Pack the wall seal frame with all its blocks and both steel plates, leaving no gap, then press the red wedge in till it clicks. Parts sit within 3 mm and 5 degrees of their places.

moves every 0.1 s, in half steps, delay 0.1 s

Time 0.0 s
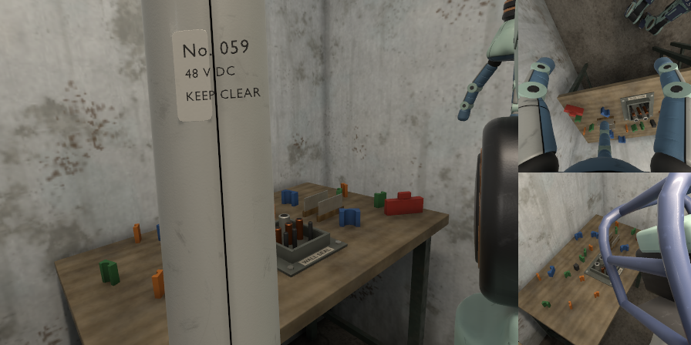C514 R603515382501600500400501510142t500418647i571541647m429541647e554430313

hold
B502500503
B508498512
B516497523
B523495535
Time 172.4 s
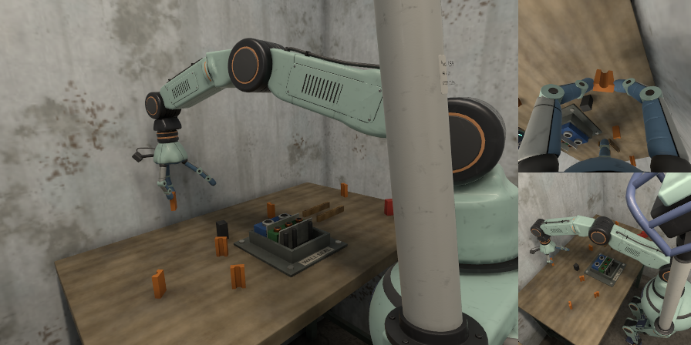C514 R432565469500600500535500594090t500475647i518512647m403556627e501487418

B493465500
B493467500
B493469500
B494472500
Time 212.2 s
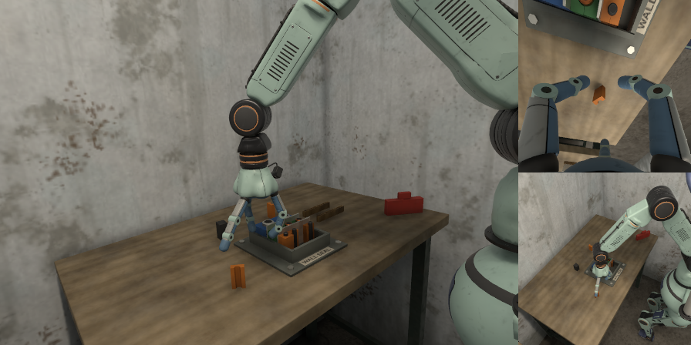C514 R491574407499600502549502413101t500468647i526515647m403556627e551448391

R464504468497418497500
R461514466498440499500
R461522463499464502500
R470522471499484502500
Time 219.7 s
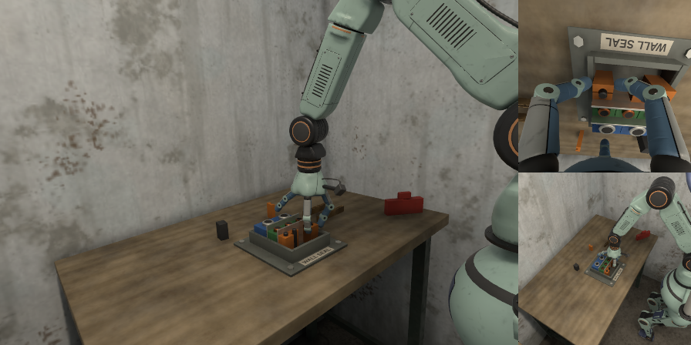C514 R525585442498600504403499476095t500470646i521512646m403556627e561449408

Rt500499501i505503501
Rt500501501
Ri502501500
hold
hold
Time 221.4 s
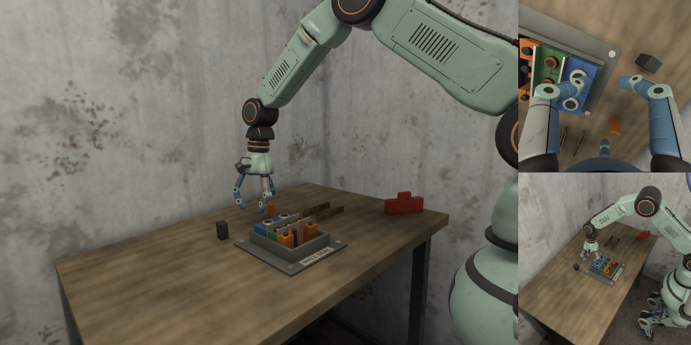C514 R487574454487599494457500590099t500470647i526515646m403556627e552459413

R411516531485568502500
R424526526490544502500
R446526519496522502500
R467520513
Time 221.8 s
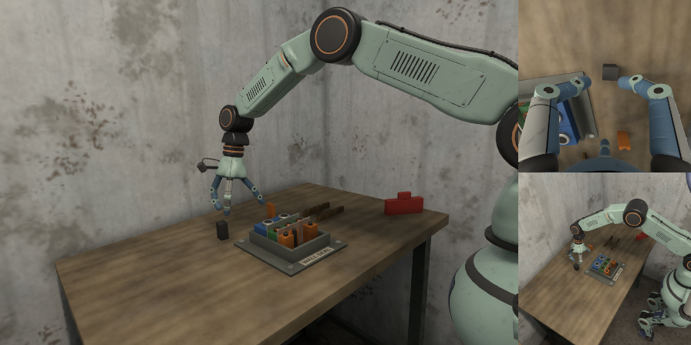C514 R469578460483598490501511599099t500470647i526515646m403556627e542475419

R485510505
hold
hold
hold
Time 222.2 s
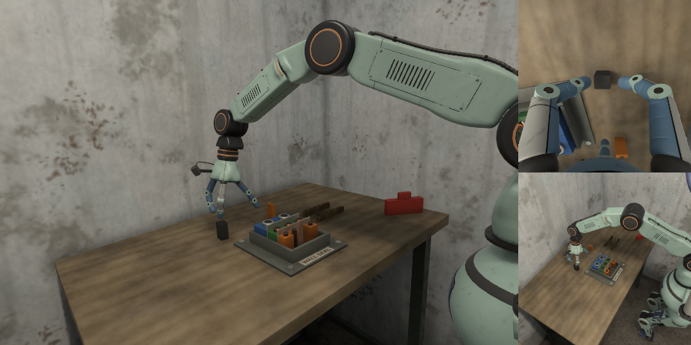C514 R466579461482598490502511599099t500470647i526515646m403556627e539481420

R501508498
R501518496
R501530496
R501534496
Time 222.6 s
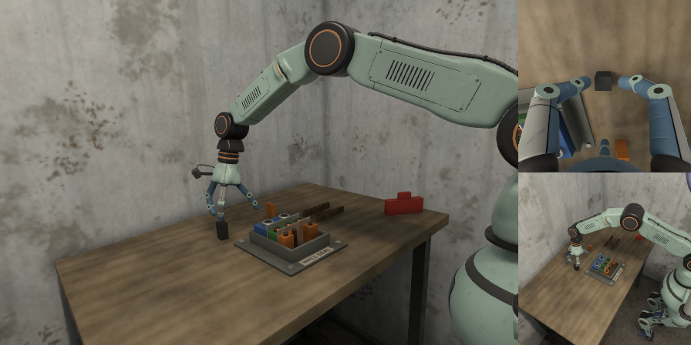C514 R466582461482598490502511599099t500470647i526515646m403556627e539481420

R500530497
R500520500
R500510500
R500504500
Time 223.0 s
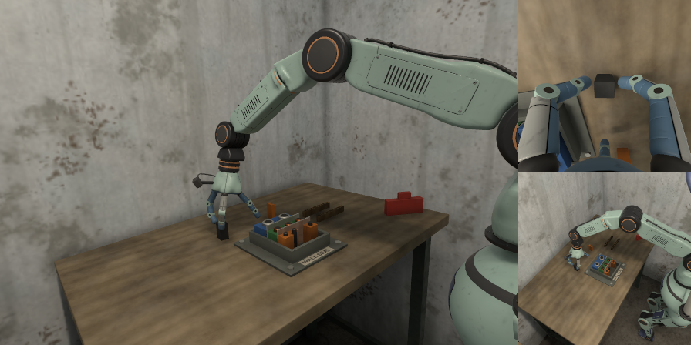C514 R466588460482598490502511599099t500470647i526515646m403556627e538484421

hold
hold
Rt500506500i497498501
hold
Ri497498501
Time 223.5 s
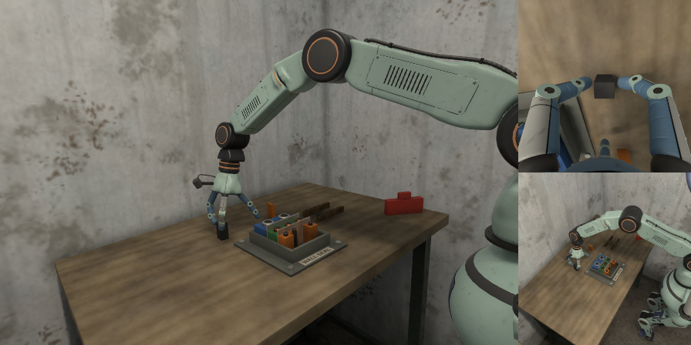C514 R466588460482598490502510599098t500471647i526515647m403556627e538484421

Ri496497500
Ri495497500
Ri495497500
Rt500501499i495497499
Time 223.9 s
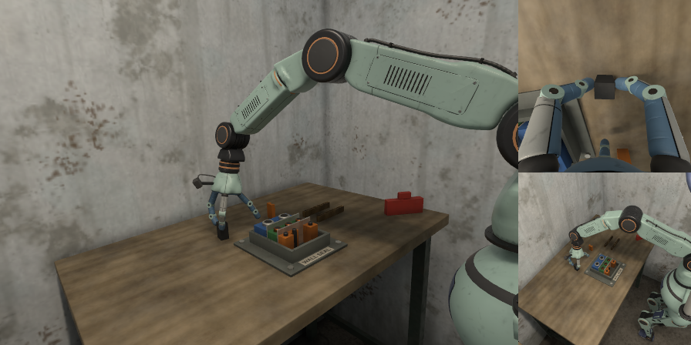C514 R466588460482598490502510599092t500475647i521513648m403556627e538484421

Ri494496499
Rt500503498i494495498
Rt500504497i493494497
Rt500506497i493493496
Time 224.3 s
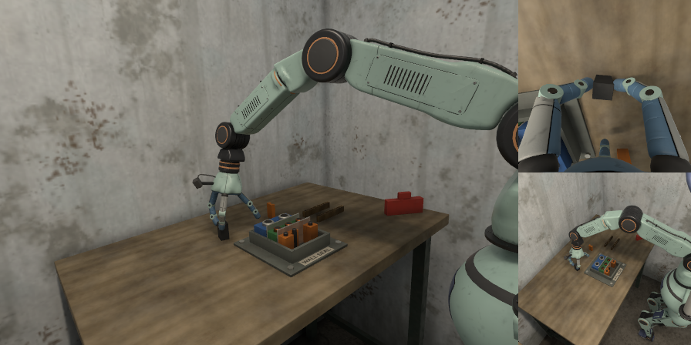C514 R466588460482598490502510599091t500474647i518512648m403556627e538484421

Rt500507498
R500498500
R500484500
R500464500
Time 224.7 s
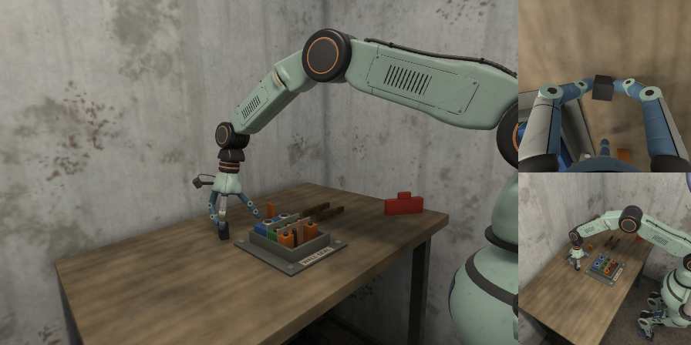C514 R466588460482598490502510599090t500475646i517512647m403556627e538484421

R500436500
R504416498500496500500
R519418490503482500500
R541434480507462498500
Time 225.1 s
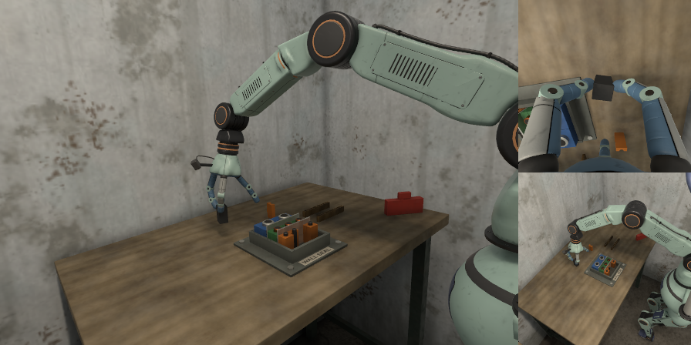C514 R467573460482598490499510600089t500475646i517512647m403556627e540477419

R569460464513434498500
R592486453514414496500
R604498448514402496500
R608502446512396495500
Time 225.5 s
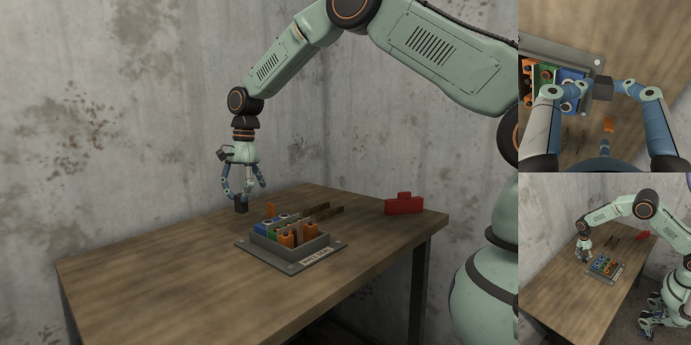C514 R483566452488599492449501586089t500475646i517512647m403556627e549461413

R611504443509392492500
R608504443507394492500
R604504445504398493500
R597504450502406491500
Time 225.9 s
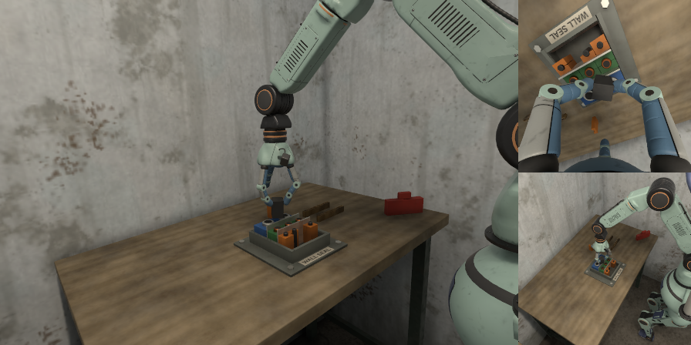C514 R507567440498600494403499524089t500475646i517512647m403556627e559448405

R574502461501428493500
R547502477500454494500
R523502489498476496500
hold
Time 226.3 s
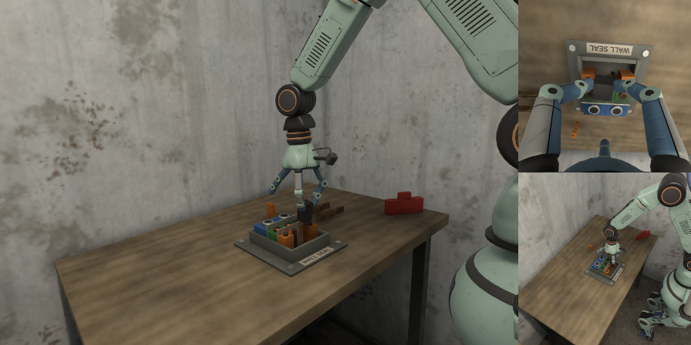C514 R522567433504600496403503476089t500475646i517512647m403556627e566442400

hold
hold
R501518498503496503500
R503534497505494504500
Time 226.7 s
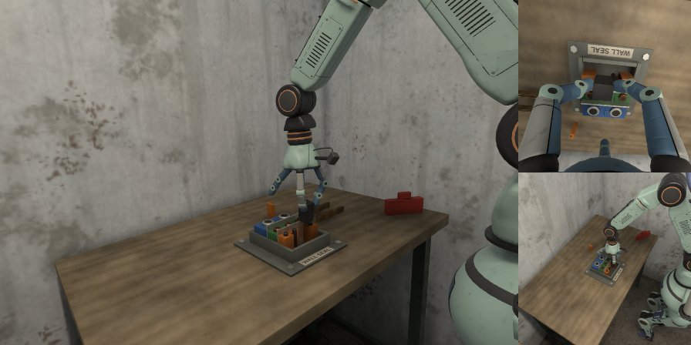C514 R522568433504600496403503475089t500475646i517512647m403556627e567442400

R501538498503496503500
R503534500
R502534501
R502536501
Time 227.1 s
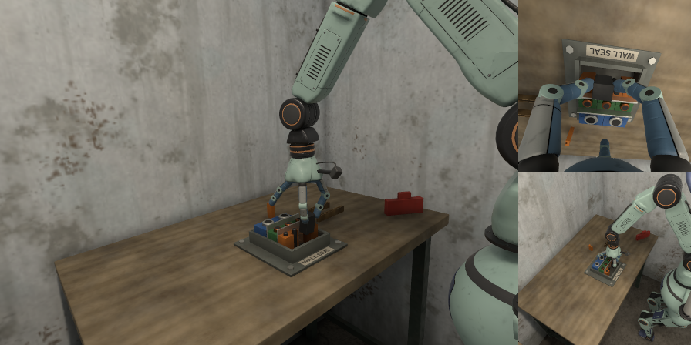C514 R522576433503600498404502472089t500475646i517512647m403556627e564444402

R502542501
R502544501
R498528506
R496510507502500501500
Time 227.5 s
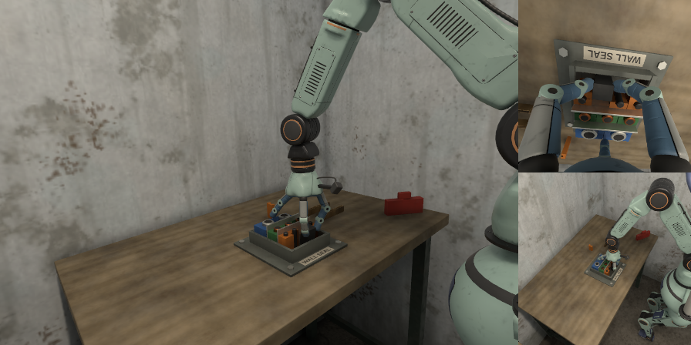C514 R523585433503600497404502472089t500475646i517512647m403556627e559449406

R495500506508500507500
R497500503513500509500
R499502502510500506500
R499506502
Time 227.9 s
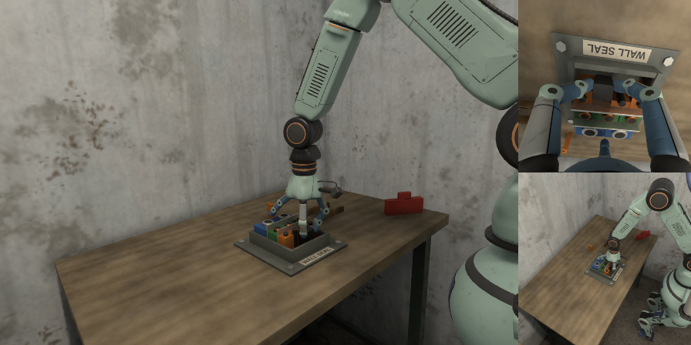C514 R521585435499600503404500472089t500475646i517512647m403556627e559449406

hold
hold
hold
hold
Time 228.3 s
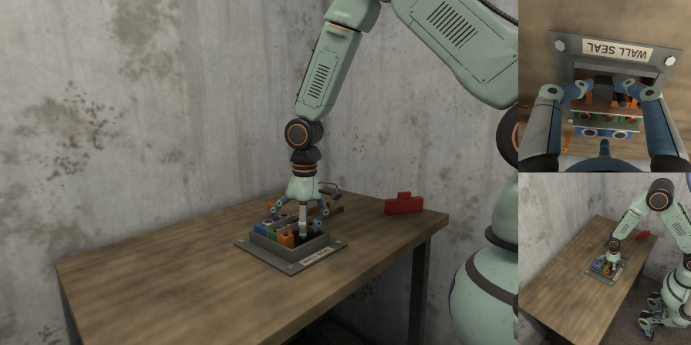C514 R521586435498600504404499472089t500475646i517512647m403556627e559449406

hold
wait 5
Rt500495500i504502499
Rt500493500
hold
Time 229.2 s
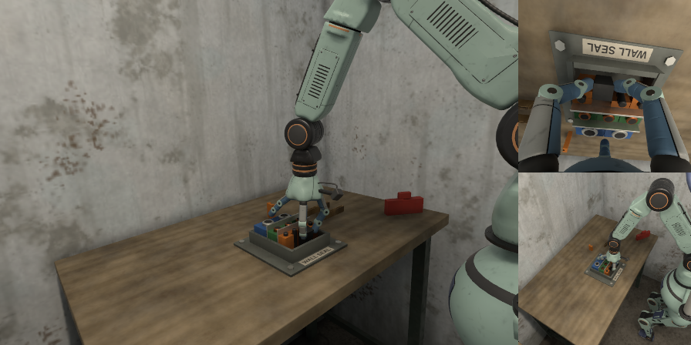C514 R521586435498600504404499472092t500473646i518513647m403556627e559449406

Rt500496500i505503500
Rt500500501i505502500
Rt500502500
Rt500502500
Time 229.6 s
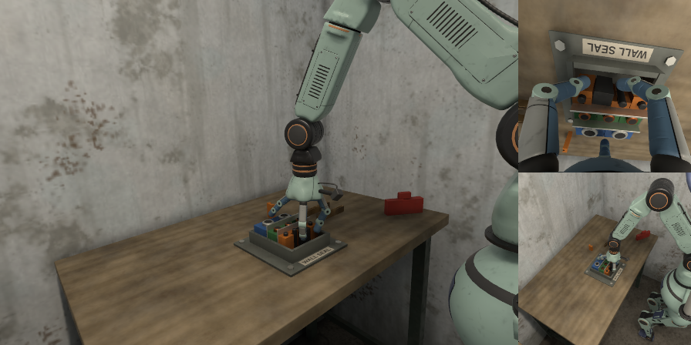C514 R521586435498600504404499472099t500468647i524515646m403556627e559449406

Ri502500501
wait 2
R501500498
R501500496
R489502488
R477504480
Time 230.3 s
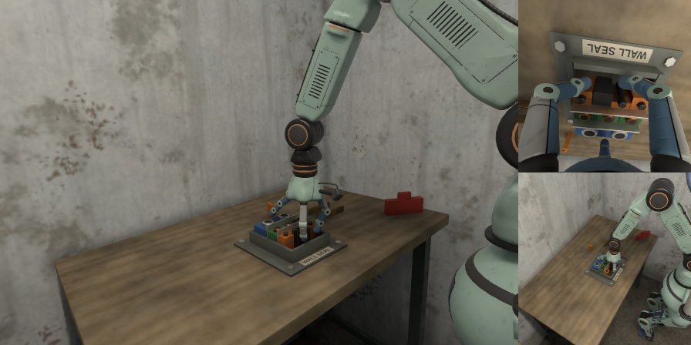C514 R521586434498600504404499472099t500470646i526516647m403556627e559449405

R480502490
R490500502
R498498509
hold
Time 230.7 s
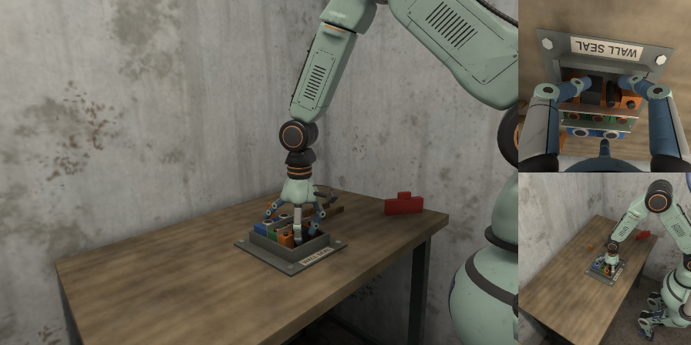C514 R518586432498600504404499472099t500470646i526516647m403556627e557450405

R504494498
R507488495t500501500
R513472503
R519462512t500499500
